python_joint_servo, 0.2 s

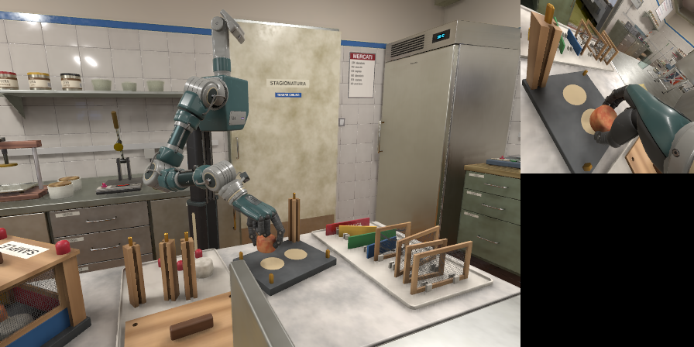R joints -18 26 26 109 43 -55 -16, 426 -395 83, 16 0 -99, 99 -1 16, 48, tips 15 11 125, 24 74 126, 6 74 126, -10 42 58, -21 41 53. Torso joints 892. Base. Camera 717 -1019 406, -43 88 -19, 90 44 -2
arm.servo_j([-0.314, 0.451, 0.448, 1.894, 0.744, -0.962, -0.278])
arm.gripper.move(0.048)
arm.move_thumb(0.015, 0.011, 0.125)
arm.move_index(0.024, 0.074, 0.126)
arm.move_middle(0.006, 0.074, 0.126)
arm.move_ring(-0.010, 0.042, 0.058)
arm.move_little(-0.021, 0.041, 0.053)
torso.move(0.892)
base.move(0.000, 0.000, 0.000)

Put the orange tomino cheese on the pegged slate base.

arm.servo_j([-0.261, 0.442, 0.400, 1.813, 0.721, -0.918, -0.297])
arm.gripper.move(0.034)
arm.move_thumb(0.015, 0.019, 0.124)
arm.move_index(0.023, 0.070, 0.125)
arm.move_middle(0.006, 0.071, 0.124)
arm.move_ring(-0.010, 0.041, 0.058)
